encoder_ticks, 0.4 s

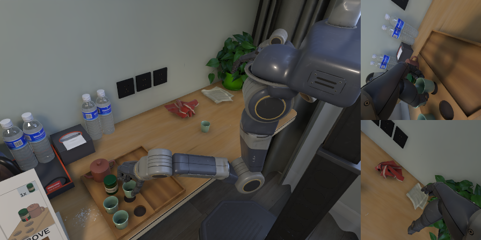R joints 82 43 -66 129 44 -97 17, 394 -294 984, 0 0 -100, 100 0 0, 96, tips 15 -12 123, 21 106 124, 4 106 125, -13 107 122, -28 104 102. L joints 36 0 21 108 29 -78 -75, 348 455 820, 8 33 -94, -97 23 -1, 38, tips 15 -19 124, 24 -72 125, 6 -72 125, -10 -42 56, -22 -42 51. Torso joints 586. Base. Camera -76 690 1472, 53 -59 -61, -72 -69 4
2986,2540,1292,3514,2548,942,2245,96,15,-12,123,21,106,124,4,106,125,-13,107,122,-28,104,102,2453,2050,2289,3280,2380,1156,1197,38,15,-19,124,24,-72,125,6,-72,125,-10,-42,56,-22,-42,51,586,0,0,2048

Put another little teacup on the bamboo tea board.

2986,2541,1292,3514,2548,941,2245,96,15,-12,123,21,106,124,4,106,125,-13,107,122,-28,104,102,2462,2060,2297,3259,2390,1152,1158,23,18,-47,116,22,-56,121,6,-58,121,-10,-42,56,-22,-42,51,586,0,0,2048
